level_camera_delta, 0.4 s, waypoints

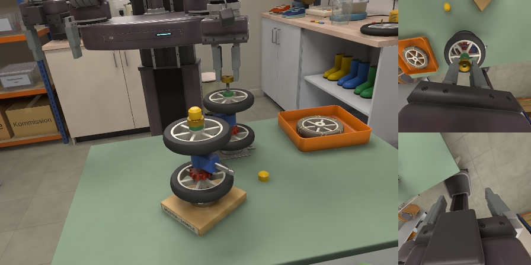R -367 133 763, 0 100 0, -99 0 13, 94. L 47 195 667, 0 100 0, -98 0 21, 28. Camera 394, -4 45 89, 100 9 0

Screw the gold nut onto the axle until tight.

R500500500 L500504500500500500482
